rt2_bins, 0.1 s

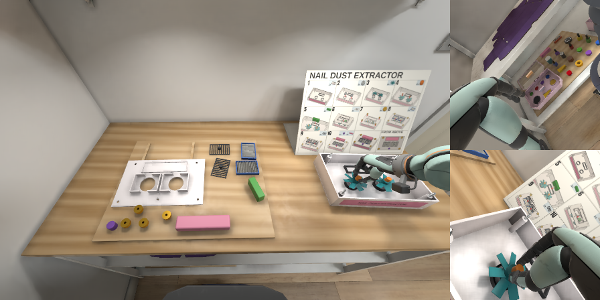R 460 -421 860, 0 0 -100, 98 22 0, 4, tips 13 26 105, 13 49 106, 6 37 53. L 70 331 469, 0 0 -100, -100 0 0, 81, tips 13 10 103, 18 -89 104, 3 -89 105. Base. Head 0 38. Camera 173 -1 1312, 66 0 -75, 0 -100 0

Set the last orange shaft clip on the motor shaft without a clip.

0 129 127 129 128 128 128 234 127 127 128 128 129 128 128 128 128 128 128 128 128 128 128 0 128 128 128 128 128 128 128 128 128 128 128 128 128 128
